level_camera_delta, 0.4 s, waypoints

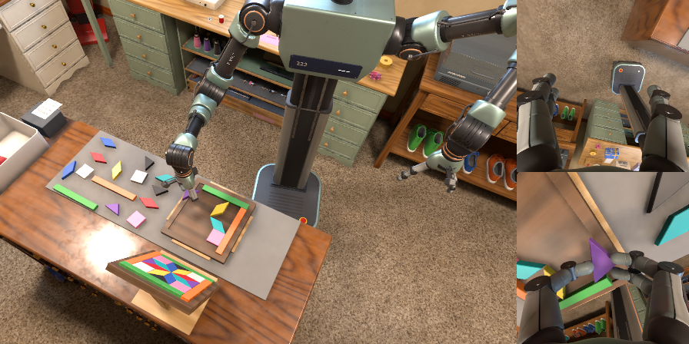R -196 1117 615, 0 100 1, -55 -1 84, 21, tips 0 -21 129, 12 18 131, -12 18 131. L 560 858 531, 0 100 0, -98 0 18, 126, tips 0 75 145, 12 -74 147, -12 -74 147. Base. Camera 2084, 5 84 54, 100 -6 0

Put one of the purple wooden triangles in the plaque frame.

R596502427499460500485t500503499i500497499m500498500 L500500500500500500500 B500500500
